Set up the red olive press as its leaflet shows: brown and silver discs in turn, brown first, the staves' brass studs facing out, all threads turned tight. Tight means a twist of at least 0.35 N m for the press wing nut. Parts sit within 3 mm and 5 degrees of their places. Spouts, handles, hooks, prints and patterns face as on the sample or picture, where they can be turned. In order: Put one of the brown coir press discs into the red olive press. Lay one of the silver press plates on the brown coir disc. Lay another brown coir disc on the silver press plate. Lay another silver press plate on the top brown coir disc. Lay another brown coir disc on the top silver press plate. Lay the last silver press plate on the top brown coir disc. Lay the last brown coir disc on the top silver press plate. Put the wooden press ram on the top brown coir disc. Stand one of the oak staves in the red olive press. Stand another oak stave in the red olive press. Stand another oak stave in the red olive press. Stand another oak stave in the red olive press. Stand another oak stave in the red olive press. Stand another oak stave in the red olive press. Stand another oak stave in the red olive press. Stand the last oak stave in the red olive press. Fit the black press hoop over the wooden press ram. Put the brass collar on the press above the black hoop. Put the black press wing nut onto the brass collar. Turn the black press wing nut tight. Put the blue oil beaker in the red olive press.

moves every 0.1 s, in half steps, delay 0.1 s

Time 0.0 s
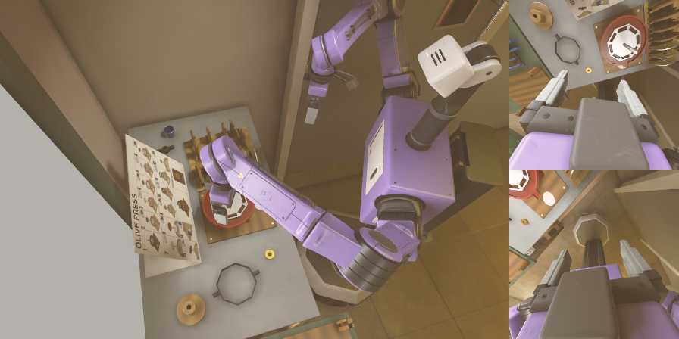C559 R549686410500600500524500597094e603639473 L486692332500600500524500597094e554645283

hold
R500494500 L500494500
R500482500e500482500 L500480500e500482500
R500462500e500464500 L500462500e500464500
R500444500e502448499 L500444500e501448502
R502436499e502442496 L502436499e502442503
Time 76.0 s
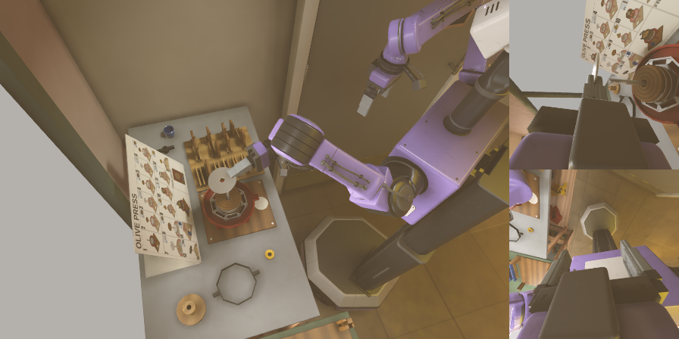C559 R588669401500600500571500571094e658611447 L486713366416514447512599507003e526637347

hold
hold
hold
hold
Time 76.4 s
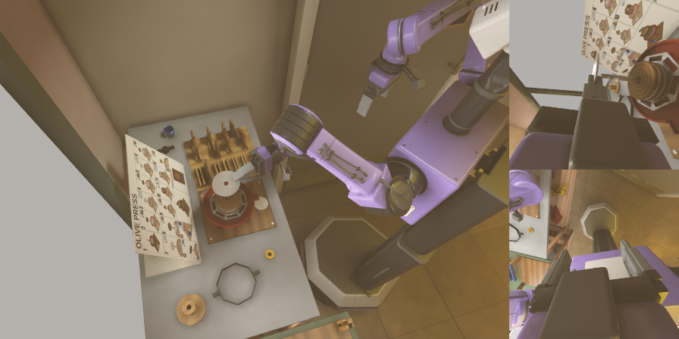C559 R588669401500600500571500571094e658611447 L487718365417511446509599506003e526639353

hold
hold
L500512500
L500526500
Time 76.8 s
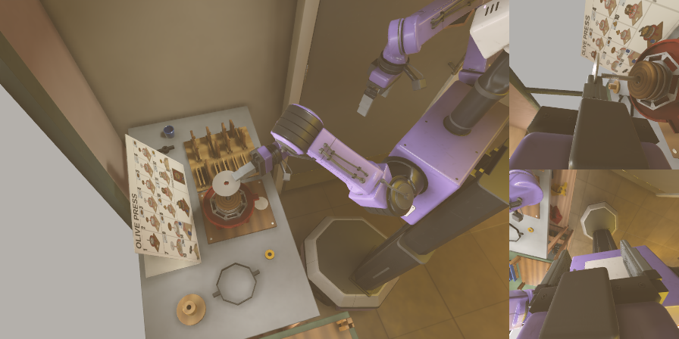C559 R588669401500600500571500571094e658611447 L488717365417511446509599505003e526639353

L500542500502500499500
L500556500502500496500e482540513
L498578501508500490500e471556499
L500596500511500484500e464568487
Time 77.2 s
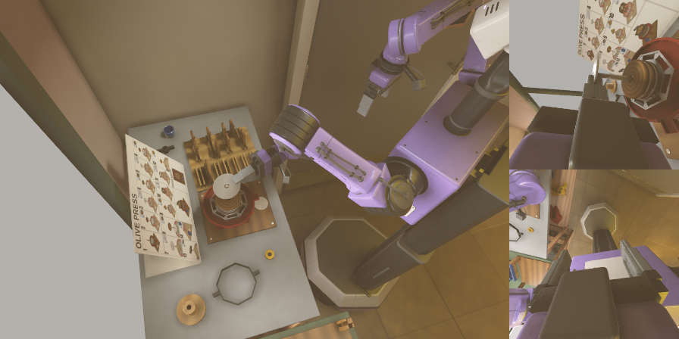C559 R588669401500600500571500571094e658611447 L488723366417511446510599506003e525643356

L500590500511500484500
L503568501
L503536501
L504514502
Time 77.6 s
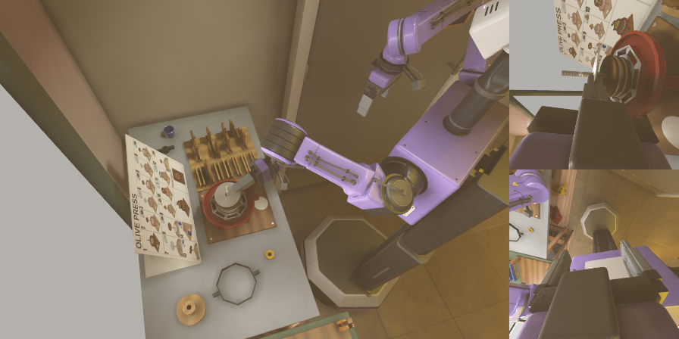C559 R588669401500600500571500571094e658611447 L487738365418521446518598511003e520654355

hold
hold
hold
L500500500500500500510
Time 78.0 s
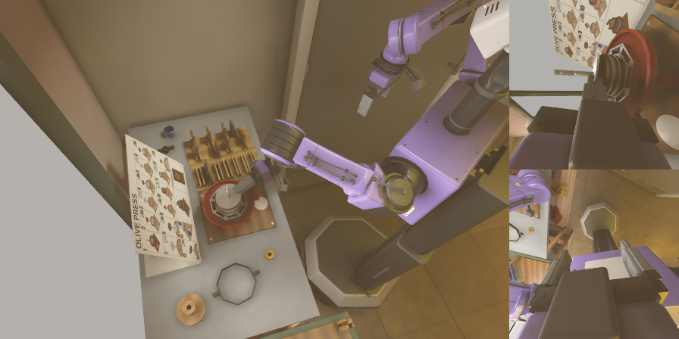C559 R588669401500600500571500571094e658611447 L488740366418522447518598512003e520655356

L500500500500500500506
L503500501
L508500505
L515500509
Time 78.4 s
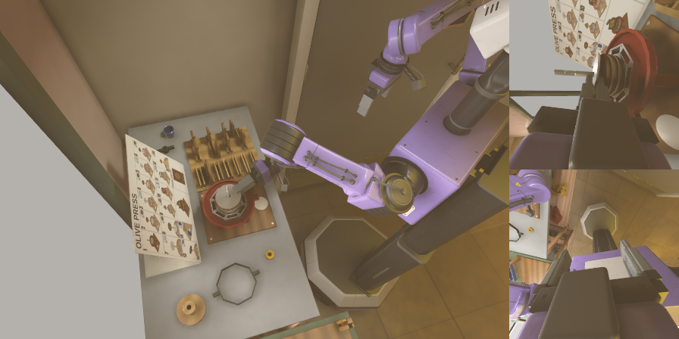C559 R588669401500600500571500571094e658611447 L488740366418522447518598512008e520655356

L520500513
L523500514
L519500512
L513500509e503502508
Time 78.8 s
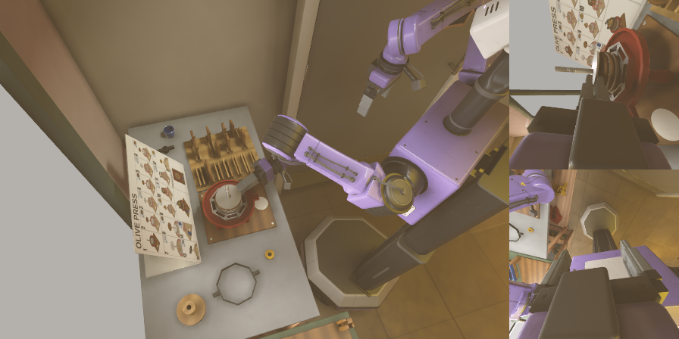C559 R588669401500600500571500571094e658611447 L491740368418522447518598512008e521655359

L513492509
L515482509
L515468509
L511460507
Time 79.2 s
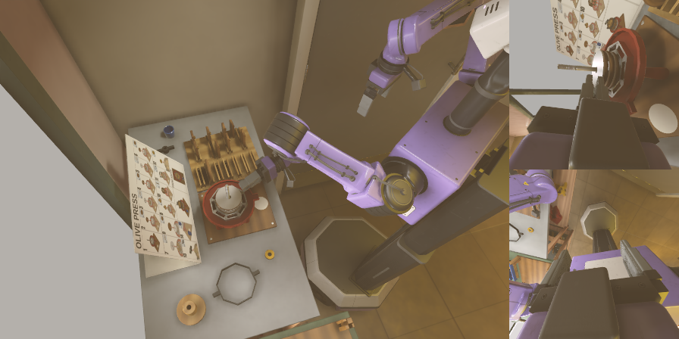C559 R588670401500600500571500571094e658611447 L493739369418522447518598512008e522654360

L508468505
hold
L500496500
hold
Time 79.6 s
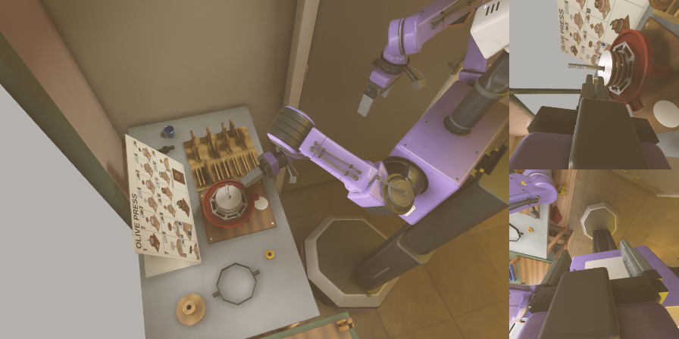C559 R588669401500600500571500571094e658611447 L495734370418522447518598512008e524649360

hold
hold
L494502509503502493500e487504475
L487504517508504486500e477506453
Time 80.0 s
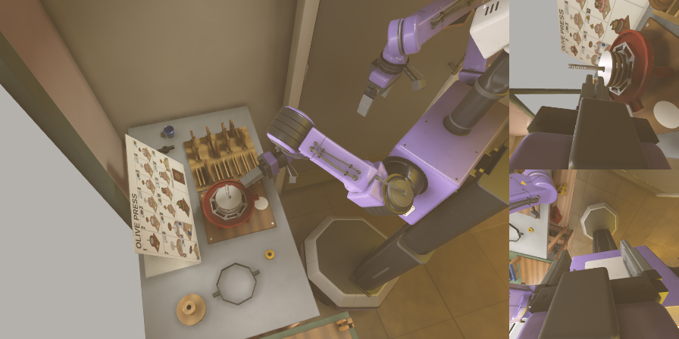C559 R588669401500600500571500571094e658611447 L495734370418522447518598512008e524649360

L476510529513504473500e466516427
L469512536516506466500e463520412
L463514542519506459500e463528405
L461514546521508458500e470530408
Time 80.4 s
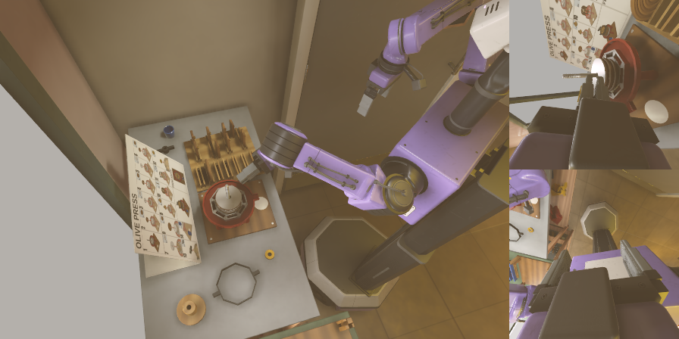C559 R588669401500600500571500571094e658611447 L491735375422538451533593518008e520651351

L461512546521508458500e476532418
L462512548521508458521
L462512545523508457500
L463514547523510457500
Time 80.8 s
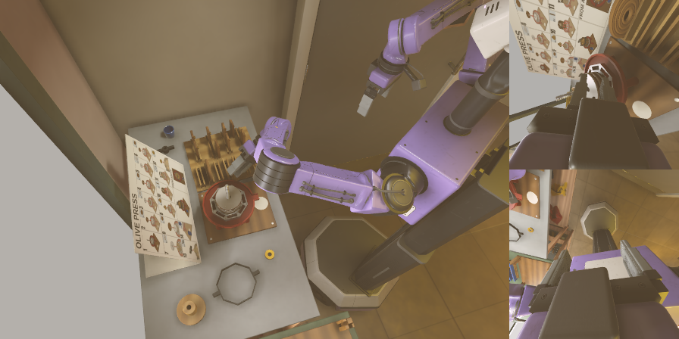C559 R588669401500600500571500571094e658611447 L484737383432561460555579526029e515656337

L462512545523510457500
L464512544523510457500
L464510544522508456500
L465510541522508456500e496524486
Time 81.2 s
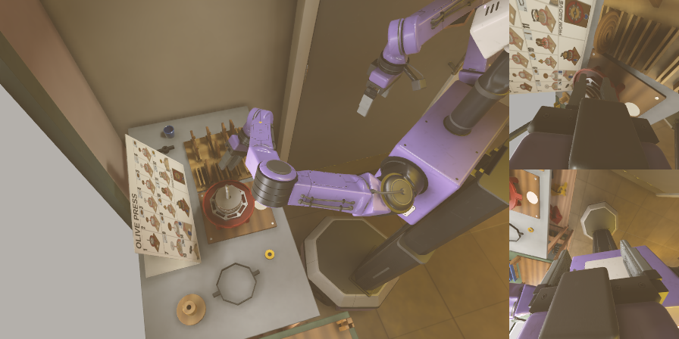C559 R588669401500600500571500571094e658611447 L478740390448581472574559532029e514660330

L462508538523508457500e494530494
L460508535523508457500
L458506527523508457500
L455506522521508458500
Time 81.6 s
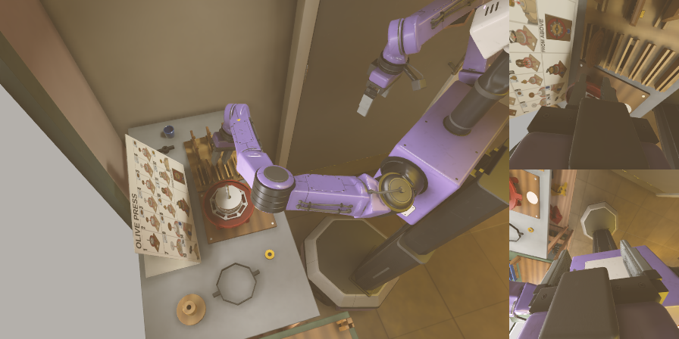C559 R588669401500600500571500571094e658611447 L471741397470594484588534534029e513664329

L453508516521508458500
L454512513520508461500
L464522506516506469500
L477528505510504479500
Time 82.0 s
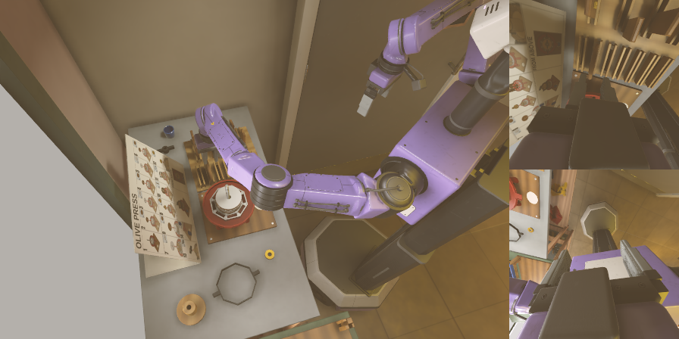C559 R588669401500600500571500571094e658611447 L464743399494600496594507533029e513669332

L489524502
hold
hold
hold
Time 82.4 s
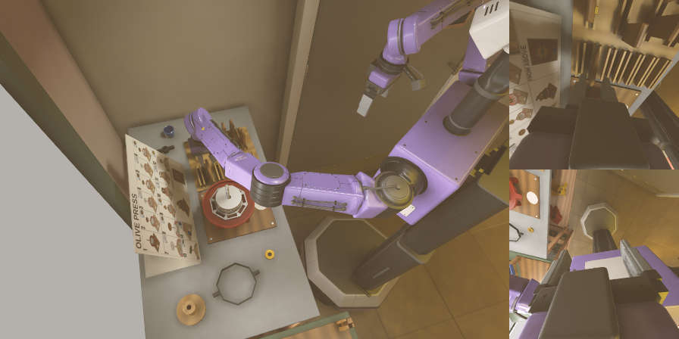C559 R588669401500600500571500571094e658611447 L461746400500600500595500532029e512672336

hold
hold
L499518498
L499534498502500499500
L499546498
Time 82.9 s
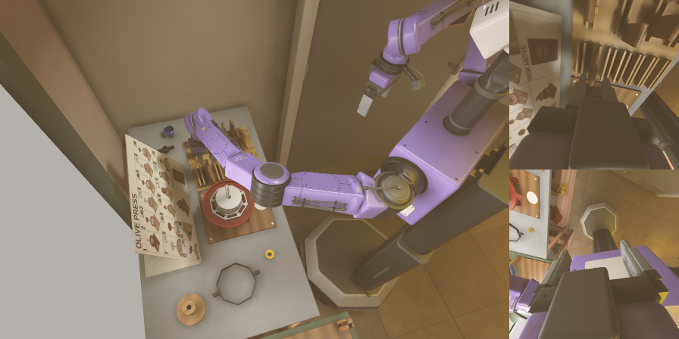C559 R588669401500600500571500571094e658611447 L461747400500600500595500532029e512672336

L500544500
L500532500
hold
hold
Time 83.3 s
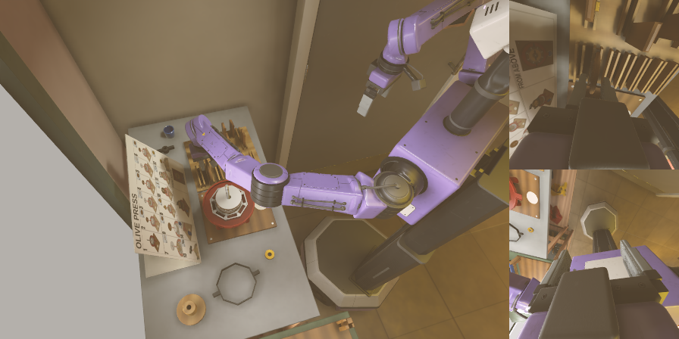C559 R588670401500600500571500571094e658611447 L461754400501600500595499532029e512675337

L503500501500500500471
hold
hold
L500500500
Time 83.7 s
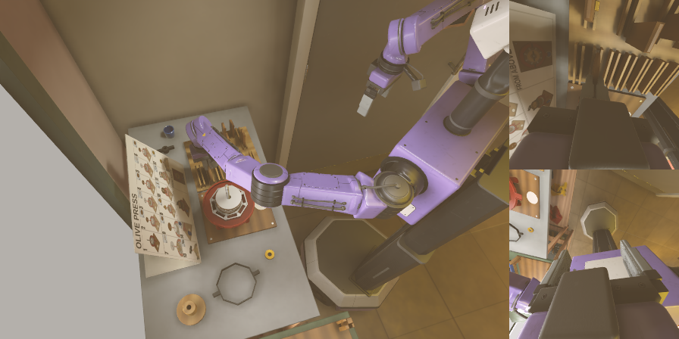C559 R588669401500600500571500571094e658611447 L461755400501600500595499532007e512676338

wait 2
L500482500e500496493
L500460500e500490488
L501438497498500504500
L504428491495498508500
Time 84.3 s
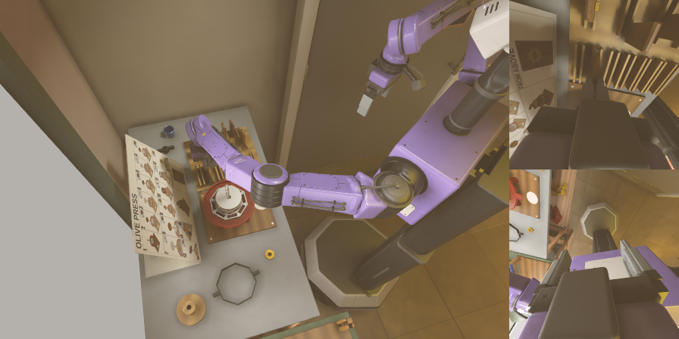C559 R588669401500600500571500571094e658611447 L461752400501600500595499532007e512675337

L508428479491496520500
L513436464486496530500
L515446453480494539500
L516452447477494543500e506468446
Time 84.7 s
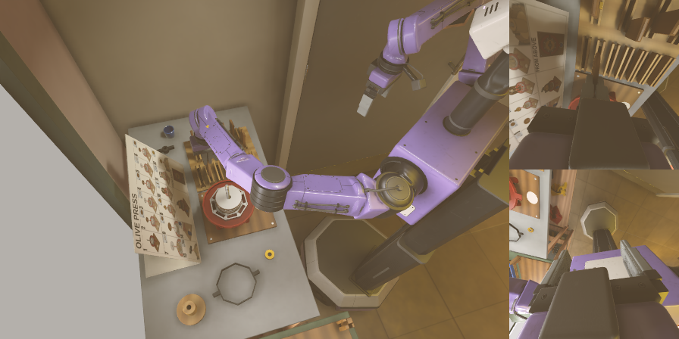C559 R588669401500600500571500571094e658611447 L462741397491600496594510533007e513668330

L516454447478492544500
L516456447478492544500
L517456449478492544500
L517456449477494543500
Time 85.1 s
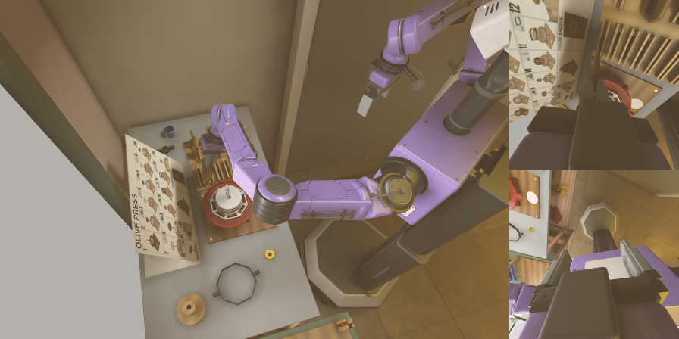C559 R588669401500600500571500571094e658611447 L465733388467593484587537534007e514663321

L519456448476494544500
L520456449476492544500e507486481
L523458450477492545500
L523458455478492544500
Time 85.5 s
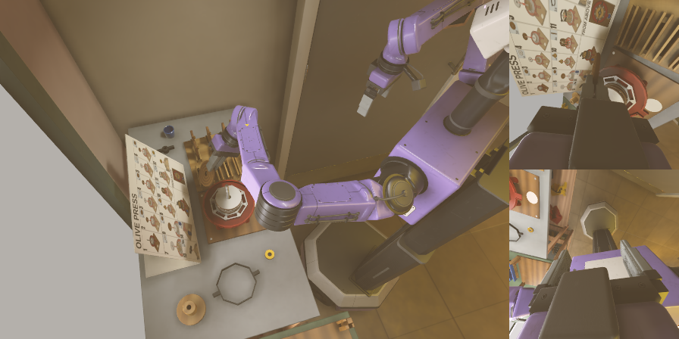C559 R588670401500600500571500571094e658611447 L468725379445579471573562531007e516660316

L525456458478492544500
L529456460477492543500
L533458463476492544500
L538462467476492544500
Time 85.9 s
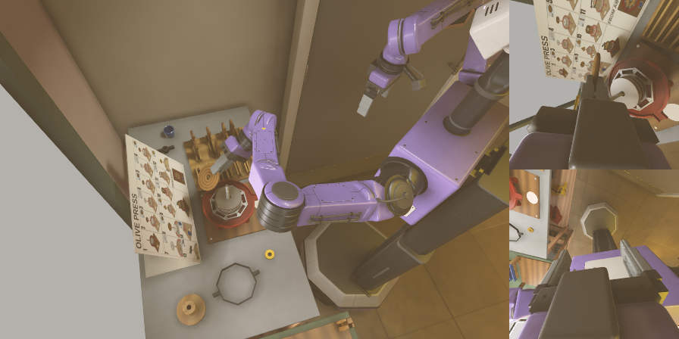C559 R588669401500600500571500571094e658611447 L472718372429558460553581525007e517657315

L546466476477492545500e513434572
L552472481477492545500e527410611
L555484486478492544500e542406649
L554500487479492542500
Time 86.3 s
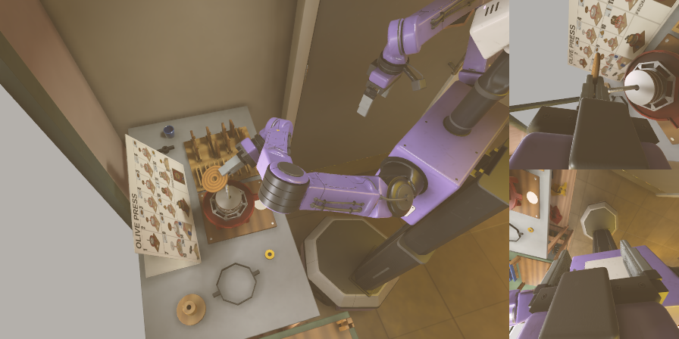C559 R588669400500600500571500571094e658611447 L480713367419533452529594515007e518647325

L541522490484492531500
L526536496
L510534496
L502520499498500501500
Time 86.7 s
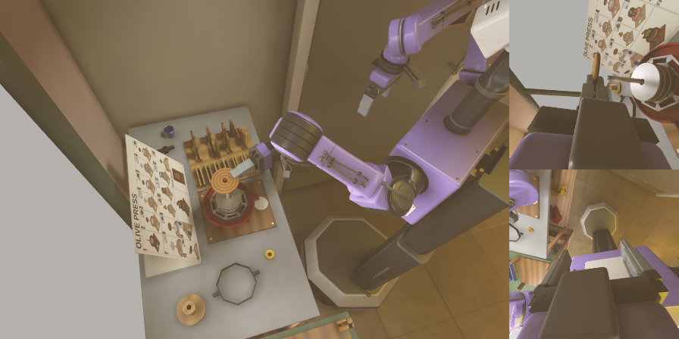C559 R588669401500600500571500571094e658611447 L487715366416511446509599506007e525639349

hold
hold
hold
hold
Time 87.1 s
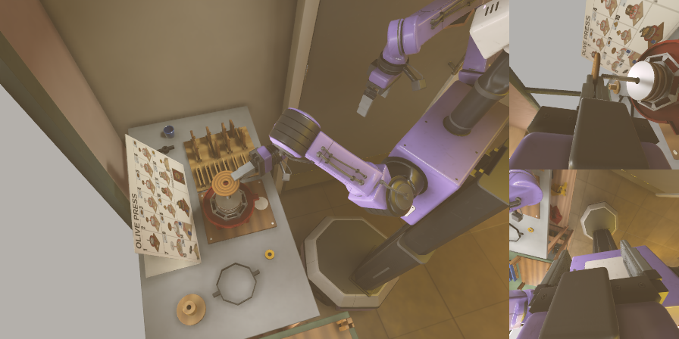C559 R588669400500600500571500571094e658611447 L487717365416510446509599506007e525640351

hold
L499512498
L501524497
L502540499502500499500e487532513
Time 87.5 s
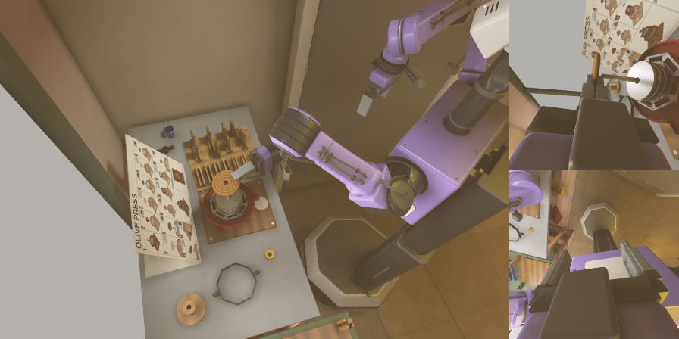C559 R588669401500600500571500571094e658611447 L487717365416510446509599506007e525640352

L501552502502500496500e483540511
L498574501507500489500e473558498
L497592499513500483500e468562483
L498588497511500484500e468562480
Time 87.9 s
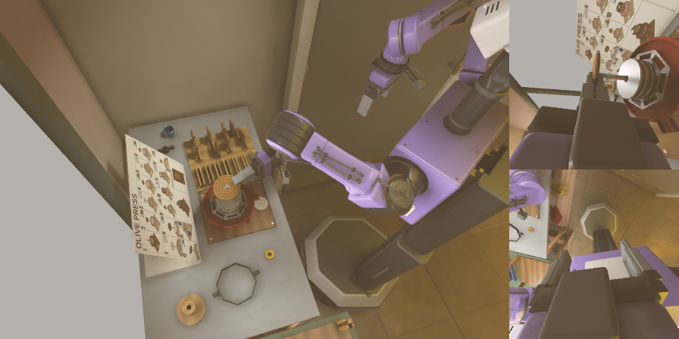C559 R588670401500600500571500571094e658611447 L487728366417514446512599507007e521649353

L498566497
L497536499504502495500
L499516498
hold
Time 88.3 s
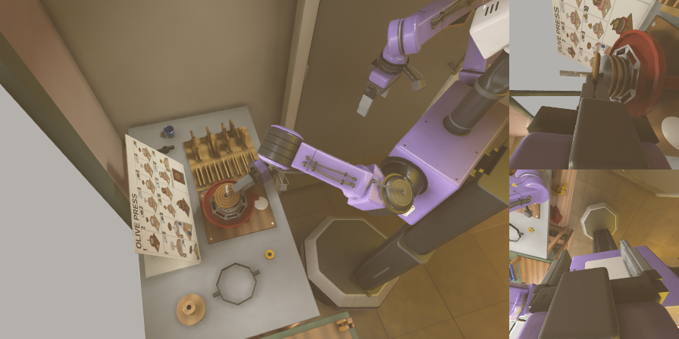C559 R588669401500600500571500571094e658611447 L487738365418521447518598511007e518655352

L499500498500500500500
L500500500
hold
hold
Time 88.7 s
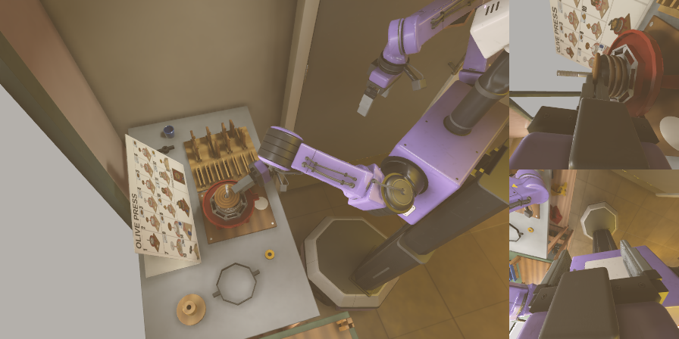C559 R588669401500600500571500571094e658611447 L487739365418522447518598512007e518656352

L500500500500500500510
L500500500500500500505
hold
hold
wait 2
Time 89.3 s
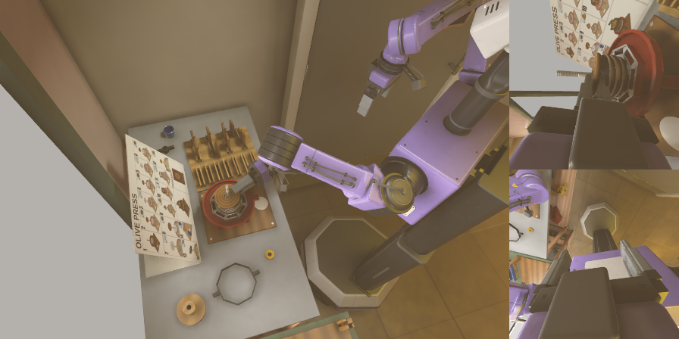C559 R588669401500600500571500571094e658611447 L487739365418522447518598512012e518656352

L503500501
L509500506
L515500509
L520500513
L523500514
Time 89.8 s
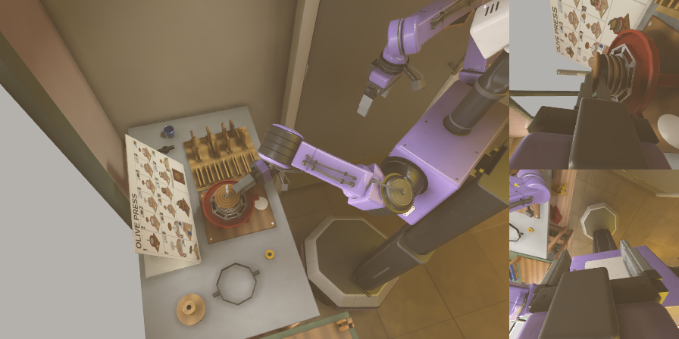C559 R588669401500600500571500571094e658611447 L488739366418522447518598512012e519655353

L521498515
L516498511
L511500507
L510494505e502496503
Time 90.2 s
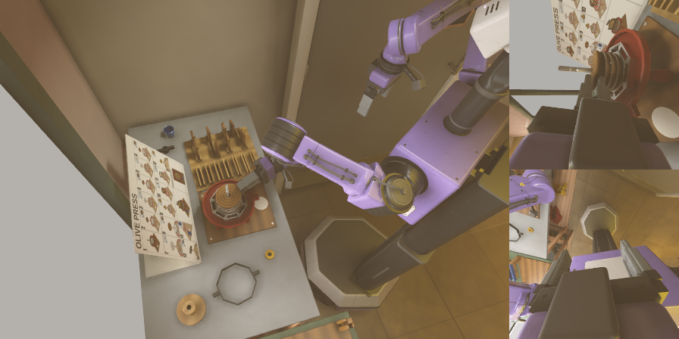C559 R588669401500600500571500571094e658611447 L492739368418522447518598512012e521655357

L513482509e504486500
L513466509
L511456507
L508460505
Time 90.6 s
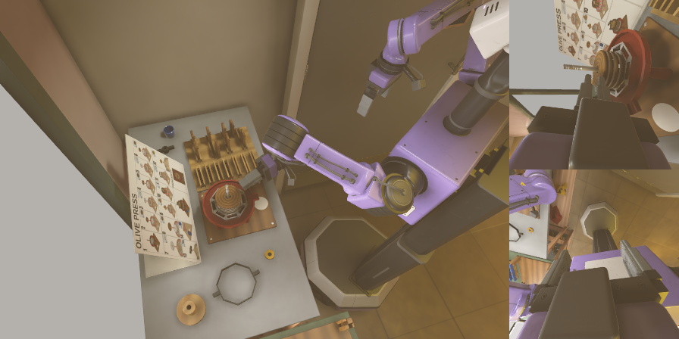C559 R588670401500600500571500571094e658611447 L494735369418522447518598512012e521653357

L504474502
hold
L500498500
hold
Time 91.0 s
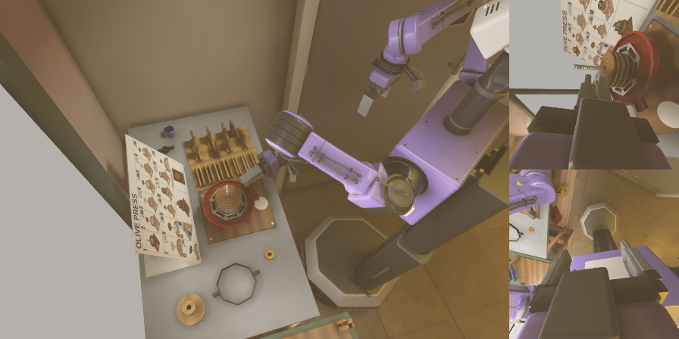C559 R588669401500600500571500571094e658611447 L494731370418522447518598512012e523649357

hold
L497490488502500496500
L491482470506498491500e482486431
L477484434516496480500e468490359
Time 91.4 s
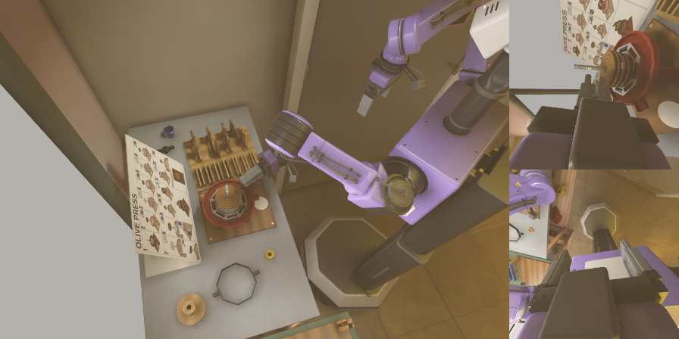C559 R588669401500600500571500571094e658611447 L494730369418523447519597512012e523648356

L467498403522494472500e464508291
L461514378528494466500e481542242
L461524375530494465500e513570229
L469526392527494468500e541590261
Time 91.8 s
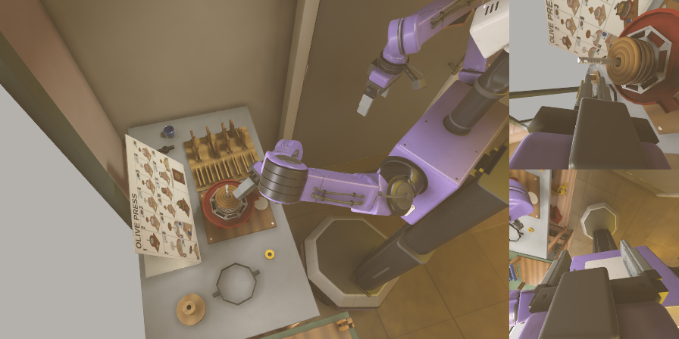C559 R588670401500600500571500571094e658611447 L488730353425542449534591525012e518649326

L479526418522496474500e553594318
L486526440517498478500e548518401
L485524443516498480540e545430467
L479522433516496480540e546346528
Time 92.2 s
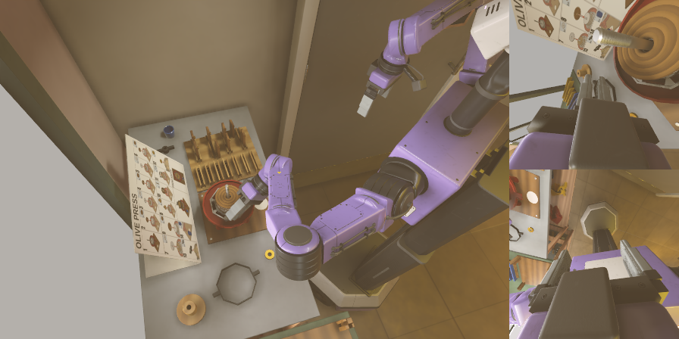C559 R588670400500600500571500571094e658611447 L484735338435562455548579538034e526658292

L476520421517494478529e553326561
L474522414520494476500e554346575
L472526407524492471500e552380571
L467532395528492466500e542418551
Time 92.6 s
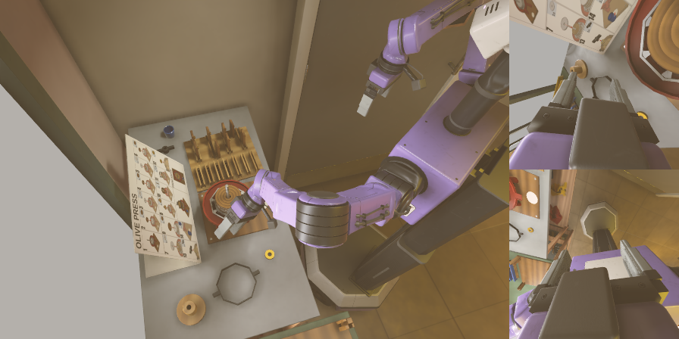C559 R588669401500600500571500571094e658611447 L480739326444572459556569546063e533637299

L463536386532492461500e527452535
L459534384534494460500e509484514
L454530387533494463500e497514483
L450528394531494466500e484538460
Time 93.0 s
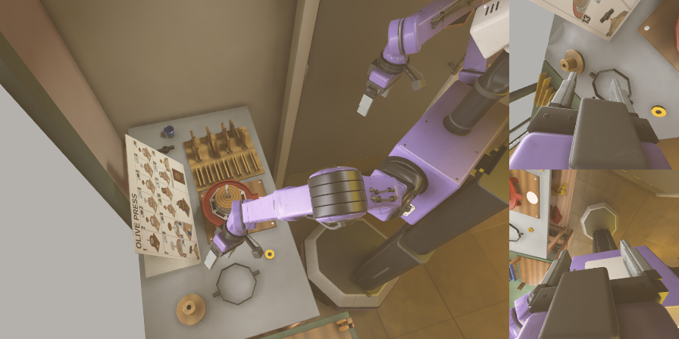C559 R588669401500600500571500571094e658611447 L474745307464589471566546559063e538626306

L445528398531494466500e475562445
L440528401530494465500e467582440
L432530408531496464500e458608444
L426532417531496464500e445634459
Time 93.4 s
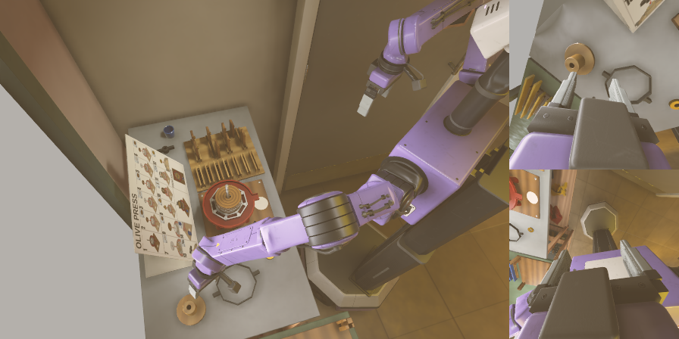C559 R588669401500600500571500571094e658611447 L465749289484598486570522568063e535635298

L439534437525498472500e450626477
L459534457516498485500e462594493
L482528478508498495500e479554501
L493514493
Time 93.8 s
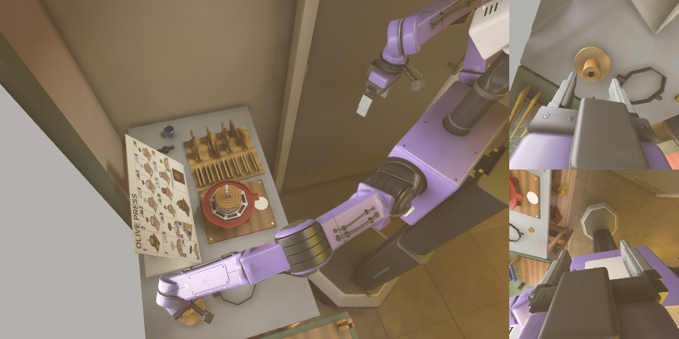C559 R588669400500600500571500571094e658611447 L455755279500600500571500570063e527655293

hold
hold
hold
hold
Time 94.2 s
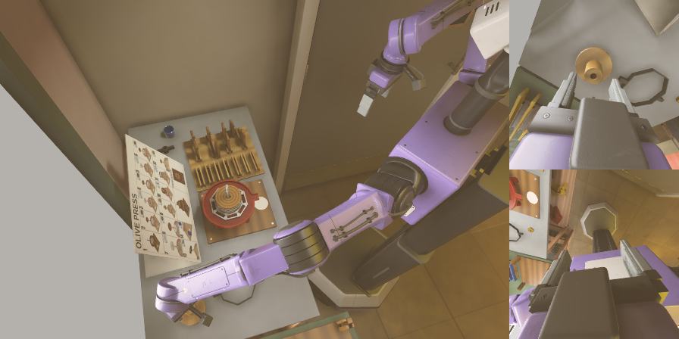C559 R588669401500600500571500571094e658611447 L455756278500600500571500571063e525658293

L500512500
L500526500
L500542500
L498552501
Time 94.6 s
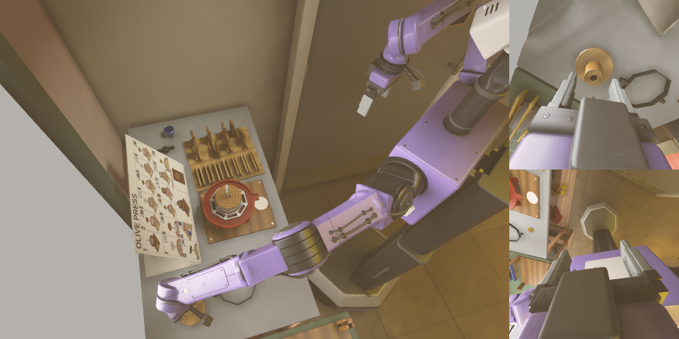C559 R588669401500600500571500571094e658611447 L455759278500600500571500571063e525659293

L498552501
L498542501500500500500
L500524500
hold
